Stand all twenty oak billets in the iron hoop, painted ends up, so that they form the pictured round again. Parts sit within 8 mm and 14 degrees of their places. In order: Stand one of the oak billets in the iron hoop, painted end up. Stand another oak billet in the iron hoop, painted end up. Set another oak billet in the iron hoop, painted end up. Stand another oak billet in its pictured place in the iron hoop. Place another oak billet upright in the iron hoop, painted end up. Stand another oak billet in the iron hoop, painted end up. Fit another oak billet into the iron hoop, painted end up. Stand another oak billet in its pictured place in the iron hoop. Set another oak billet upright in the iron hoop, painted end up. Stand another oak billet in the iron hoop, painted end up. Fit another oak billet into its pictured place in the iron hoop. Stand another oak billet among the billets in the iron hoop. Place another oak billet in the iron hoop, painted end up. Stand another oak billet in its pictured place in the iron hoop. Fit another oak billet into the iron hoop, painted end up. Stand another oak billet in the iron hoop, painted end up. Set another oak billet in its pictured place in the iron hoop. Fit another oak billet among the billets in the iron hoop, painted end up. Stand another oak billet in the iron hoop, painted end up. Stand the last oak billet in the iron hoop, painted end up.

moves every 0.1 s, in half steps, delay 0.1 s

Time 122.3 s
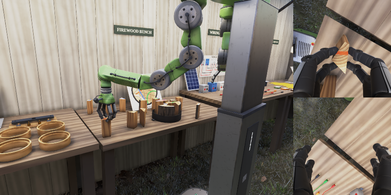C514 R655559622500600500403500522126t518426647i518574647m482574647r482426647e629518553 L445594494500600500415500552017t518517646i518484646m482485646r482515646e518533468

hold
L500480498
L500456498
L502418498
L502384500
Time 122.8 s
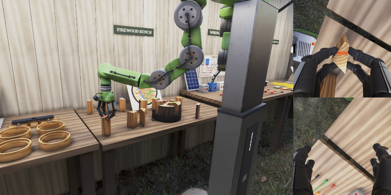C514 R655559622500600500403500522126t518426647i518574647m482574647r482426647e629518553 L445588494500600500415500552017t518517646i518484646m482485646r482515646e518530468

L507372507500496500500
L515382520500490498500
L530420549500480498500
L548460575500470498500e511478523
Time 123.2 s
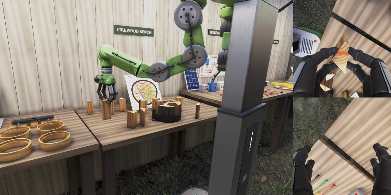C514 R655559622500600500403500522126t518426647i518574647m482574647r482426647e629518553 L447562497499600501412499547017t518517646i518484646m482485646r482515646e517521470

L559486589500462498500e519486524
L568496596500458498500e521494524
L576500597500456500500e521498526
L578498595502456500500e519500526
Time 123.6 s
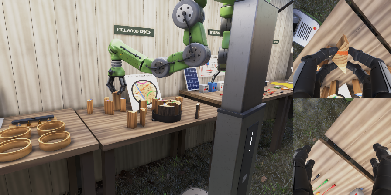C514 R655559622500600500403500522126t518426647i518574647m482574647r482426647e629517553 L461560518500600499402500520017t518517646i518484646m482485646r482515646e522519475

L580498593502458500500e518500528
L582498591502458500500e516500532
L583498588502456498500e516498532
L585498586502456498500e515498536
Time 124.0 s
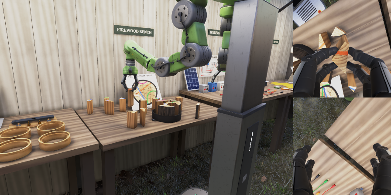C514 R655559622500600500403500522126t518426647i518574647m482574647r482426647e629517553 L479560538499600499401499487017t518517646i518484646m482485646r482515646e526519482

L589498586502456500500e517496538
L593498583502454500500
L594498579502454500500
L596498577502452498500
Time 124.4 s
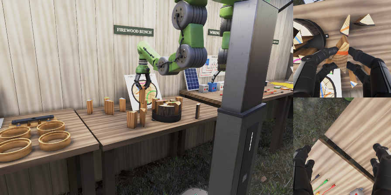C514 R655559622500600500403500522126t518426647i518574647m482574647r482426647e629518553 L499560557499600499411499454017t518517646i518484646m482485646r482515646e530519492

L598498573504452498500
L597496569504452500500e526496549
L590498559502456500500e527488543
Re500498502 L577500549502462500500e523496541
